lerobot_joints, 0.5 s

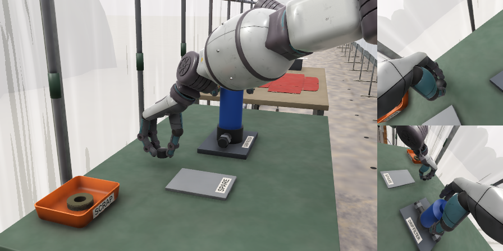R joints 117 31 -81 105 60 -71 47, 759 63 944, 0 0 -100, 87 50 0, 94, tips 22 0 153, 30 115 155, 5 115 155. L joints 132 47 -120 86 71 -38 46, 899 289 812, -1 -1 -100, -99 13 0, 22, tips 21 -36 152, 34 -80 155, 9 -79 154. Torso joints 351. Base. Camera 556 1124 1171, 29 -91 -31, -95 -31 1
{"right_j1.pos": 116.7, "right_j2.pos": 30.5, "right_j3.pos": -80.9, "right_j4.pos": 105.3, "right_j5.pos": 60.2, "right_j6.pos": -71.1, "right_j7.pos": 47.2, "right_grip.pos": 79, "right_thumb_x.pos": 21.5, "right_thumb_y.pos": 0.4, "right_thumb_z.pos": 153.2, "right_index_x.pos": 29.8, "right_index_y.pos": 114.8, "right_index_z.pos": 154.6, "right_middle_x.pos": 5.5, "right_middle_y.pos": 115.3, "right_middle_z.pos": 154.6, "left_j1.pos": 132.4, "left_j2.pos": 47.0, "left_j3.pos": -119.6, "left_j4.pos": 86.4, "left_j5.pos": 71.2, "left_j6.pos": -37.9, "left_j7.pos": 45.9, "left_grip.pos": 19, "left_thumb_x.pos": 21.3, "left_thumb_y.pos": -36.5, "left_thumb_z.pos": 152.3, "left_index_x.pos": 34.0, "left_index_y.pos": -79.9, "left_index_z.pos": 154.7, "left_middle_x.pos": 9.0, "left_middle_y.pos": -78.6, "left_middle_z.pos": 153.9, "t1.pos": 350.7, "forward.pos": 0.0, "left.pos": 0.0, "turn_left.pos": 0.0}

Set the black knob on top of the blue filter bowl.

{"right_j1.pos": 121.3, "right_j2.pos": 34.4, "right_j3.pos": -77.9, "right_j4.pos": 106.5, "right_j5.pos": 65.8, "right_j6.pos": -75.1, "right_j7.pos": 46.3, "right_grip.pos": 79, "right_thumb_x.pos": 21.6, "right_thumb_y.pos": 0.5, "right_thumb_z.pos": 153.2, "right_index_x.pos": 29.7, "right_index_y.pos": 114.6, "right_index_z.pos": 154.5, "right_middle_x.pos": 5.5, "right_middle_y.pos": 115.5, "right_middle_z.pos": 154.6, "left_j1.pos": 138.0, "left_j2.pos": 44.0, "left_j3.pos": -118.9, "left_j4.pos": 95.5, "left_j5.pos": 61.2, "left_j6.pos": -58.0, "left_j7.pos": 78.0, "left_grip.pos": 6, "left_thumb_x.pos": 24.3, "left_thumb_y.pos": -61.4, "left_thumb_z.pos": 144.9, "left_index_x.pos": 31.5, "left_index_y.pos": -64.1, "left_index_z.pos": 149.6, "left_middle_x.pos": 8.3, "left_middle_y.pos": -67.6, "left_middle_z.pos": 149.8, "t1.pos": 351.6, "forward.pos": 0.1, "left.pos": 0.0, "turn_left.pos": 0.0}
